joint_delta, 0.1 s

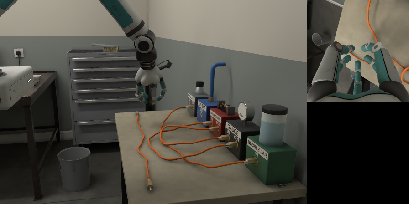R joints -12 35 105 37 32 104, 610 204 104, 15 36 -92, -50 -78 -38, 39, tips 0 -27 147, 26 -8 147, 16 22 147, -16 22 147, -26 -8 147. Torso joints 685. Base. Camera 410 -897 384, 18 95 -26, 98 -19 0

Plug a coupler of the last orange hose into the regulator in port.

R444520444343573576501t500500500i500500501m500500500r500500500l500500500 B500500500
